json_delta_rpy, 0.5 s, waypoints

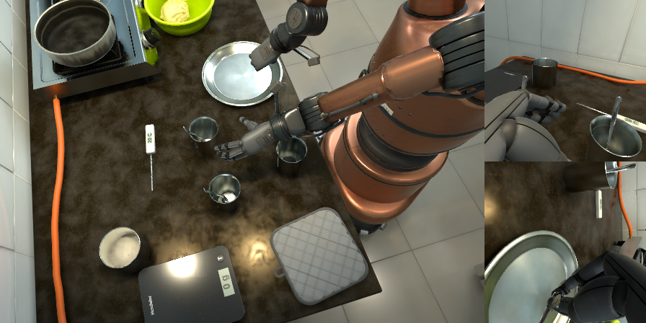R 506 -128 99, -11 -48 -87, 97 16 -21, 0, tips 13 36 104, 15 46 105, 5 38 53, -9 36 47. L 650 74 131, 52 -64 -57, -77 -63 1, 81, tips 13 11 103, 17 -88 105, 3 -90 106, -11 -90 102. Camera 713 491 872, -8 -42 -91, -96 28 -4

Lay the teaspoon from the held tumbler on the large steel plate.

{"right": {"position": {"x": -1.1, "y": -10.7, "z": -65.7}, "rotation": {"roll": -2.9, "pitch": -0.3, "yaw": 1.8}, "thumb": {"thumb_x": 1.6, "thumb_y": 11.2, "thumb_z": -4.1}, "index": {"index_x": 1.3, "index_y": -10.9, "index_z": -4.2}, "middle": {"middle_x": 0.0, "middle_y": 0.0, "middle_z": -0.1}, "ring": {"ring_x": 0.0, "ring_y": 0.0, "ring_z": -0.1}}, "left": {"position": {"x": 25.6, "y": -16.0, "z": -5.1}, "rotation": {"roll": 0.3, "pitch": -0.5, "yaw": 0.9}, "thumb": {"thumb_x": 0.1, "thumb_y": 0.8, "thumb_z": 0.5}, "index": {"index_x": 0.0, "index_y": -0.8, "index_z": -0.3}, "middle": {"middle_x": 0.0, "middle_y": -0.2, "middle_z": 0.0}, "ring": {"ring_x": 0.1, "ring_y": 0.7, "ring_z": -0.2}}}
